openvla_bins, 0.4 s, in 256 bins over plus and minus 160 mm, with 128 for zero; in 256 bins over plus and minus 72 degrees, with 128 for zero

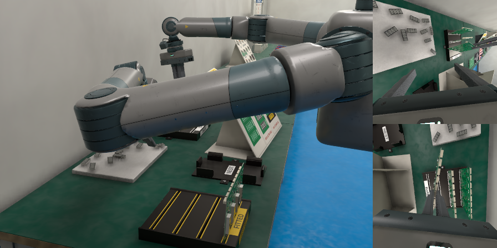R -17 -124 1535, 15 97 20, -81 1 59, 8. L -93 -1 1223, 22 47 85, 23 -88 43, 128. Base. Camera 516, 1 -95 -30

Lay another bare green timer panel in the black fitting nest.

120 159 62 112 171 129 0 128 128 128 128 128 128 255 128 128 128
